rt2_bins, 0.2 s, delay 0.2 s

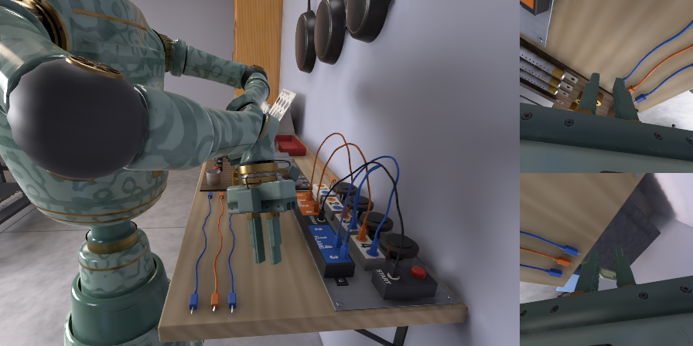R 439 -231 922, 17 -36 -92, 86 -39 32, 21. L 349 149 914, 0 33 -94, -84 -51 -18, 21. Base. Camera 462 -630 1214, -9 93 -34, 99 11 3

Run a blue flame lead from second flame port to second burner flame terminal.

0 117 126 120 108 142 144 207 118 136 121 144 141 121 207 128 128 128
